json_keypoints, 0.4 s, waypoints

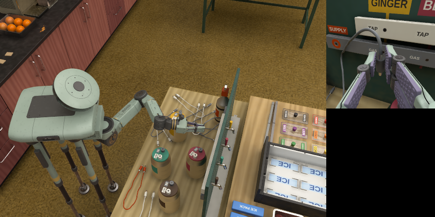R 809 -71 352, 99 -11 -13, -10 -99 5, 16. Base. Camera 595 -1219 1822, 0 67 -75, 100 -4 -4
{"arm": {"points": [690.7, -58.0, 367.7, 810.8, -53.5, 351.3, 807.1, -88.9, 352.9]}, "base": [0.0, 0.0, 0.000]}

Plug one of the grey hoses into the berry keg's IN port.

{"arm": {"points": [684.4, -32.0, 319.9, 798.3, -67.7, 304.6, 790.9, -86.3, 305.8]}, "base": [0.0, 0.2, 0.000]}
